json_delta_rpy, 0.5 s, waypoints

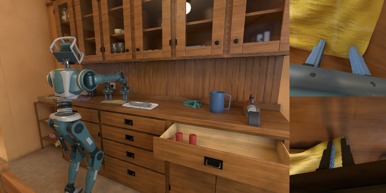R 608 -157 199, 0 1 -100, 28 -96 0, 14. L 549 52 199, 0 0 -100, -21 98 0, 50. Base. Camera -845 -1265 599, 85 49 -20, 50 -87 -3

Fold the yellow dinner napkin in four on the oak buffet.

{"right": {"position": {"x": -9.8, "y": 1.8, "z": -3.0}, "rotation": {"roll": 0.0, "pitch": 0.3, "yaw": -1.7}}, "left": {"position": {"x": -5.1, "y": 7.0, "z": -3.0}, "rotation": {"roll": 0.0, "pitch": -0.1, "yaw": -0.9}}}
